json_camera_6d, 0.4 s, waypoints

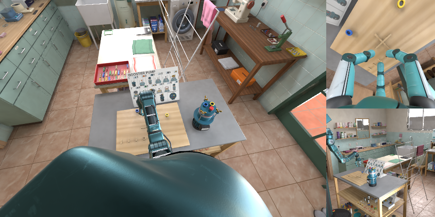R -112 18 845, 1 55 84, 44 75 -49, 31, tips 0 -25 152, 21 12 152, -21 12 152. Base. Head 34 57. Camera 934, 0 -54 -84
{"arm": {"position": [-0.112, 0.018, 0.845], "rotation": [0.898, -0.372, 0.235, 0.440, 0.750, -0.494], "gripper": 0.031, "thumb": [0.000, -0.025, 0.152], "index": [0.021, 0.012, 0.152], "middle": [-0.021, 0.012, 0.152]}, "base": [0.000, 0.000, 0.000], "head": [0.600, 0.999]}

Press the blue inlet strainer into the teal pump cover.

{"arm": {"position": [-0.219, -0.111, 0.848], "rotation": [0.829, -0.473, 0.300, 0.560, 0.696, -0.450], "gripper": 0.031, "thumb": [0.000, -0.024, 0.152], "index": [0.021, 0.012, 0.152], "middle": [-0.020, 0.012, 0.153]}, "base": [0.000, 0.000, 0.000], "head": [0.599, 0.999]}
